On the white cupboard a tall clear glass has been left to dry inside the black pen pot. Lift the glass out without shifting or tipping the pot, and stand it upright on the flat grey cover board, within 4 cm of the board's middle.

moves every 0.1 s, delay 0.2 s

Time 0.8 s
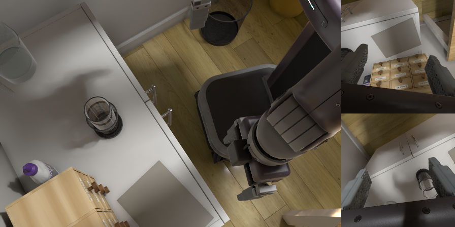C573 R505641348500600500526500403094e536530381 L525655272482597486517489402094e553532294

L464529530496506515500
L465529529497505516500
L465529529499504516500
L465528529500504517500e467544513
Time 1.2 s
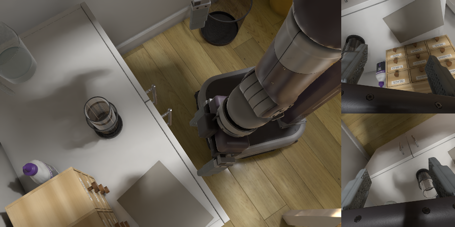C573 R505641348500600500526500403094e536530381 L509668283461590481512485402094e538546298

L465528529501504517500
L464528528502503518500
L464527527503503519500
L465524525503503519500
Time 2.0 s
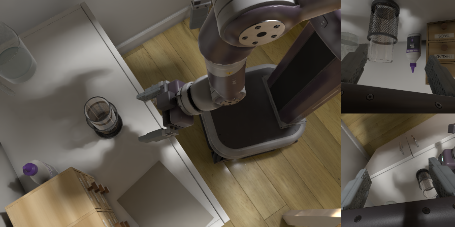C573 R505641348500600500526500403094e536530381 L478691303421561490508495400094e521586309

L488503505502504508500
L494501502501503504500
hold
hold
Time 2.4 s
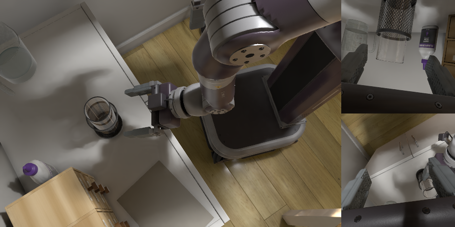C573 R505641348500600500526500403094e536530381 L471693306414550497503499400094e520594308

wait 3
L501498501
hold
hold
L500499501500500501500
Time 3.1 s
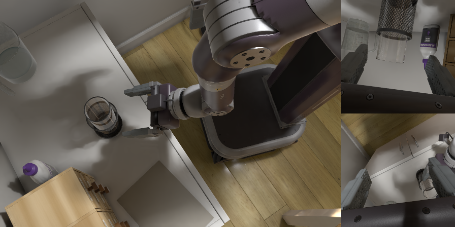C573 R505641348500600500526500403094e536530381 L471692306414550498502499400094e520594307

L495501501500501503500
L488503502500502505500
L478505503500504508500
L471508505501505510500
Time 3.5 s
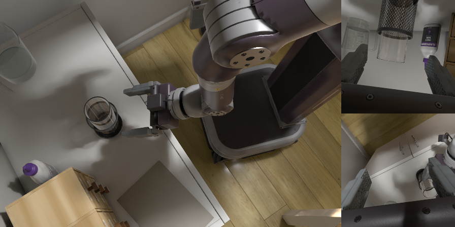C573 R505641348500600500526500403094e536530381 L470693306412548499501499400094e520597307

L467509505501505511500
L466508505501504510500
L470506504501503508500
L476503504500502506500
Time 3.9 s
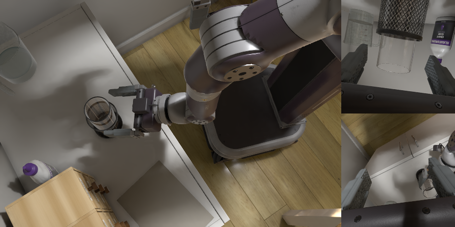C573 R505641348500600500526500403094e536530381 L456697307406534505495500400094e520610307

L483501503500501504500
L488500502500501503500
L494499502
L499499501
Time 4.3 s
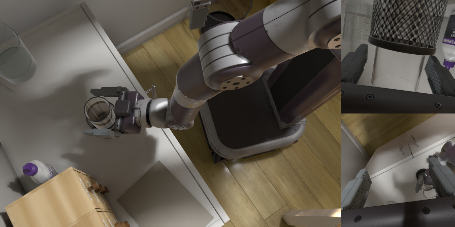C573 R505641348500600500526500403094e536530381 L446699308404526508492500400094e520617308

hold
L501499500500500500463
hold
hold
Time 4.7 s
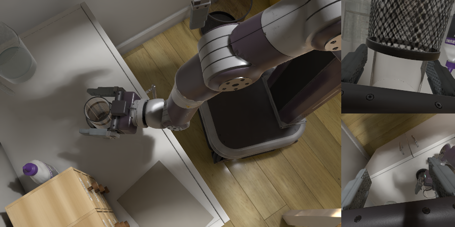C573 R505641348500600500526500403094e536530381 L445699308404526508492500400093e520617308

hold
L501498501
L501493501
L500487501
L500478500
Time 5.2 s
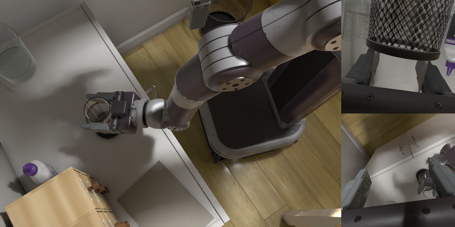C573 R505641348500600500526500403094e536530381 L445699308404526508492500400066e520616308

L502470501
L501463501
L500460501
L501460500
